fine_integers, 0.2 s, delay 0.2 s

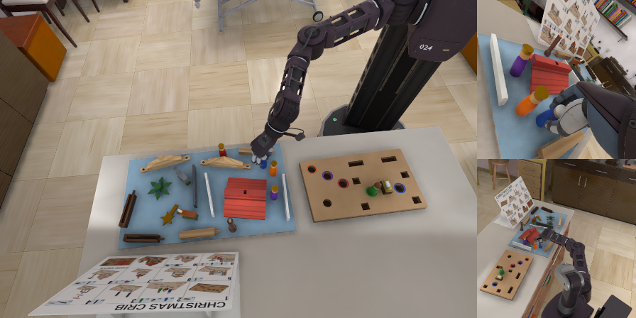R 604 -473 795, 0 0 -100, 82 -57 0, 19, tips 13 23 105, 20 54 106, 5 54 106, -9 34 55, -18 33 50. Base. Camera 1028 -371 1597, -44 -20 -87, -30 95 -7
60424,-47286,79507,27844,14498,-13,1880,1277,2290,10468,1992,5429,10550,540,5430,10556,-852,3409,5507,-1805,3251,4964,0,0,0

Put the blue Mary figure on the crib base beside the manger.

60431,-47340,80644,27844,14502,-18,105,1477,4390,9768,1891,4429,10250,440,4430,10156,-848,3409,5108,-1659,3253,4618,4,-12,0
